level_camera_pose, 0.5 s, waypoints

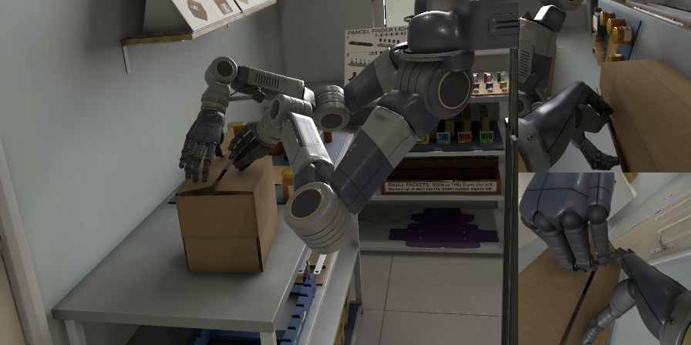R -165 469 1377, -17 99 3, -21 -1 -98, 96, tips 19 -37 106, 25 131 107, 4 130 109, -13 131 104, -31 124 85. L -92 453 1355, -75 64 17, -21 1 -98, 0, tips 12 -44 121, 23 -49 125, 4 -52 125, -12 -51 122, -27 -53 109. Base. Camera 668, -4 33 94, 99 11 0
R459617594483599503479499402096t500500500i500500500m500500500r500500500l500500500 L477613589425564517479501402000t500500500i500500500m500500500r500500500l500500500 B500500500

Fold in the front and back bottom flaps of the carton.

R450603596483598503479500402096t497501501i498497501r500501500l500501499 L487600586425565517479501402000i500499500m500501500
